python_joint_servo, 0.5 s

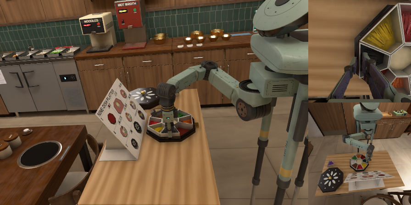R joints 69 100 -80 125 -77 94 56, 608 -40 49, 0 -3 -100, 2 -100 3, 14. Torso joints 588. Base. Camera 528 910 731, 13 -88 -46, -99 -10 -10
arm.servo_j([1.199, 1.743, -1.405, 2.186, -1.350, 1.633, 0.981])
arm.gripper.move(0.014)
torso.move(0.588)
base.move(0.000, 0.000, 0.000)

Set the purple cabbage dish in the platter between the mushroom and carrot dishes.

arm.servo_j([1.248, 1.789, -1.319, 2.135, -1.265, 1.680, 0.988])
